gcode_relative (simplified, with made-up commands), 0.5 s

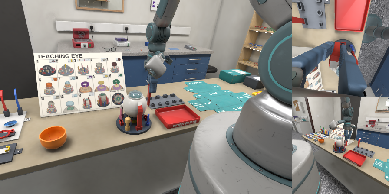R 541 -2 160, -1 -1 -100, -97 26 1, 19. Base. Camera -77 342 481, 79 -40 -46, -41 -91 8

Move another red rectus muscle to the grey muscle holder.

G91 G1 X49.1 Y-36.5 Z3.2 A0.2 B0.1 C-20.7 S9.2
